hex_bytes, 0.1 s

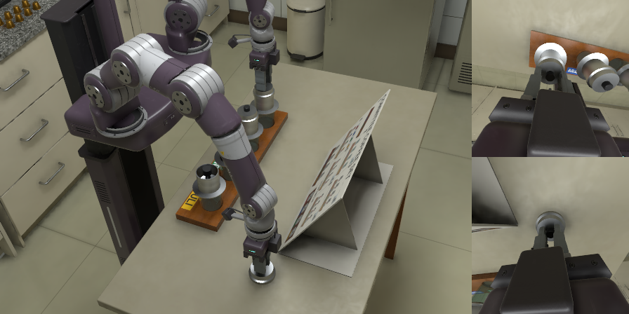R -12 1098 816, -1 100 0, -40 0 -92, 17. L 18 961 1381, -1 100 0, -40 0 -92, 36. Base. Camera 1137, -5 67 74, 100 7 0

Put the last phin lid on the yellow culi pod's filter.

7F67FB77A800800800EA58047F678F8008008009EB800800800
